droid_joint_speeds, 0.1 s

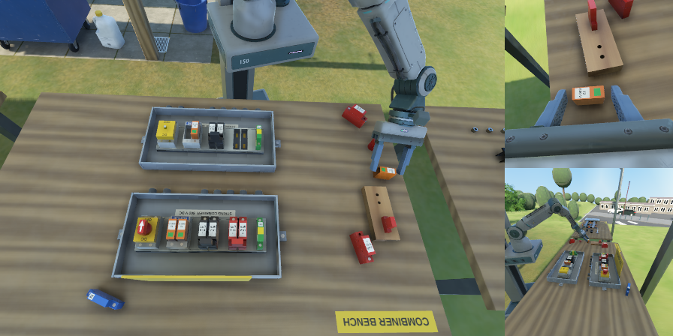R joints -1 54 37 94 81 -56 120, 702 176 37, 64 -30 -71, -43 -90 0, 62. Torso joints 505. Base. Camera 862 -293 606, -42 18 -89, 31 95 5

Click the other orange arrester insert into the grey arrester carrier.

[0.01, -0.01, 0.00, 0.01, 0.00, 0.00, 0.00, 0.43, 0.000, 0.000, 0.000, 0.00]
